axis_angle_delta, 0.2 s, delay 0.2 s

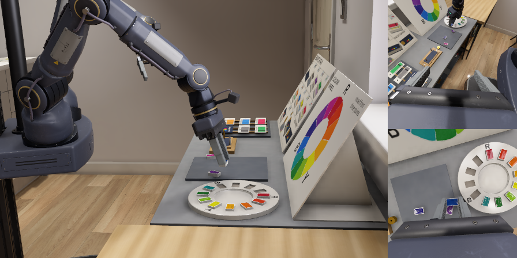R 522 -405 64, 29 -15 -94, -47 -88 0, 29. L 429 49 234, 13 -73 -68, -99 -13 -5, 110. Camera 234 -1562 453, 18 95 -25, 98 -19 -4

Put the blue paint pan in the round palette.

right position: -1.2 -3.4 -0.1; rotation: 0.00 0.00 1.00 17.2; gripper: 0.0
left position: 0.0 0.0 0.0; rotation: 0.08 -0.93 0.35 0.1
